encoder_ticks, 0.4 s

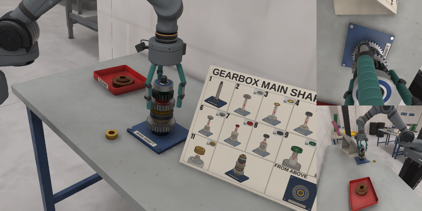R joints 26 12 38 89 -17 61 -23, 528 -324 129, 0 -1 -100, -52 -85 0, 93. Torso joints 816. Camera -102 -951 614, 61 62 -49, 73 -68 5
2344,2184,2484,3059,1859,2746,1789,93,816

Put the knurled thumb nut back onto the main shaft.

2367,2152,2406,2959,1787,2961,1719,93,816
